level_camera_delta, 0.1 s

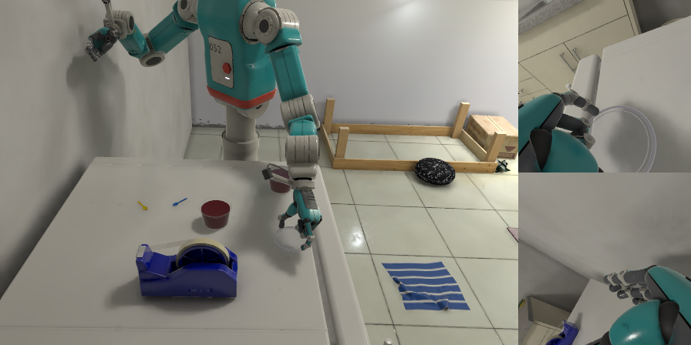R -342 242 934, 53 -7 -85, -78 37 -51, 63, tips 10 -8 81, 14 69 82, 3 70 83, -8 70 80, -19 69 68. L 79 487 563, -36 91 -19, -53 -3 85, 38, tips 11 1 74, 10 -64 74, 4 -29 44, -7 -26 40, -14 -25 36. Camera 1371, 2 53 85, 100 -4 0

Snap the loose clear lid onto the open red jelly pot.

R500500500 L484485510500500500485t499493500i500510500m500500500r500500500l500500500
